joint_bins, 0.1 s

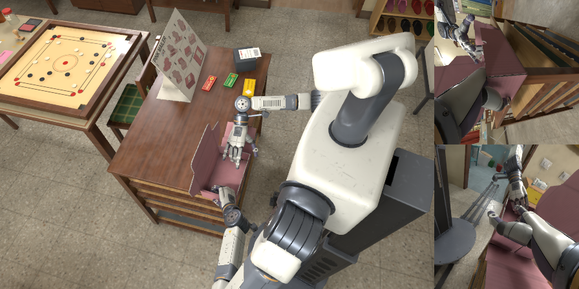R joints 12 34 -31 95 83 -83 -69, 362 -137 883, -23 14 -96, -12 98 17, 37, tips 80 64 91, 26 143 97, 4 90 129, -13 91 122, -40 125 82. L joints 12 44 -75 111 -34 -33 19, 372 80 839, 67 8 -73, -21 97 -8, 5, tips 9 -36 123, 21 -55 124, 4 -57 124, -13 -58 121, -27 -62 109. Torso joints 850. Base. Camera 83 432 1965, 32 -44 -84, -86 -50 -7

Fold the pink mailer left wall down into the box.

128 128 128 128 128 128 128 99 128 128 128 128 128 128 128 128 128 128 128 128 128 128 128 128 128 128 128 128 128 128 0 128 128 128 128 128 128 128 128 128 128 128 128 128 128 128 128 128 128 128
